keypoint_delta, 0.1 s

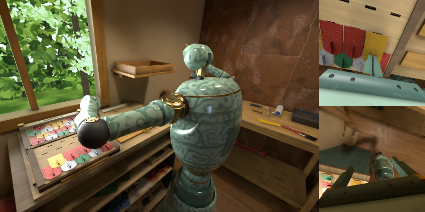R 344 326 1224, -1 100 0, 97 1 -24, 110. L -300 486 611, 4 100 -4, 69 0 72, 3. Base. Camera 567, 2 40 92, 100 -6 0

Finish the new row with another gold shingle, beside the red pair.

R500500500 L500506500496501497503501504 B500500500
